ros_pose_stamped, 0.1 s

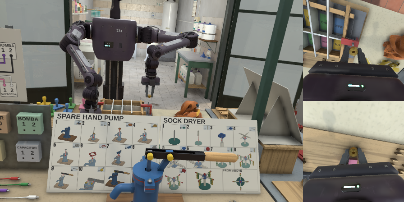R 573 -90 27, 0 0 -100, 26 -97 0, 26. L 316 248 159, 0 0 -100, -14 99 0, 25. Base. Camera 1819 78 664, -93 12 -34, 9 99 8
right_pose: {position: {x: 0.5730, y: -0.0900, z: 0.0265}, orientation: {x: 0.992, y: 0.129, z: -0.001, w: 0.001}}
right_gripper: {position: 0.0260}
left_pose: {position: {x: 0.3157, y: 0.2476, z: 0.1588}, orientation: {x: 0.071, y: -0.997, z: 0.000, w: 0.000}}
left_gripper: {position: 0.0250}
base: {forward: 0.0000, left: 0.0000, turn_left: 0.000}

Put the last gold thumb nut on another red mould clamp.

right_pose: {position: {x: 0.5733, y: -0.0907, z: 0.0296}, orientation: {x: 0.992, y: 0.129, z: -0.001, w: 0.002}}
right_gripper: {position: 0.0012}
left_pose: {position: {x: 0.3161, y: 0.2476, z: 0.1587}, orientation: {x: 0.071, y: -0.997, z: 0.000, w: 0.000}}
left_gripper: {position: 0.0001}
